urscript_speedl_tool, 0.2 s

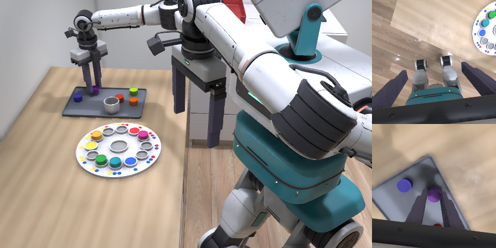R -335 755 1250, 0 100 0, 64 0 77, 30. L 28 488 664, 0 100 0, -50 0 86, 128. Base. Camera 790, 1 59 80, 100 -2 0

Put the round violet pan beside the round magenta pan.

speedl(in_tool([-0.067, -0.019, -0.113, 0.00, 0.00, 0.00]), a=5) # right
rq_move(255) # right
speedl(in_tool([0.000, 0.000, 0.000, 0.00, 0.00, 0.00]), a=5) # left
rq_move(0) # left
set_base([0.000, 0.000, 0.00])
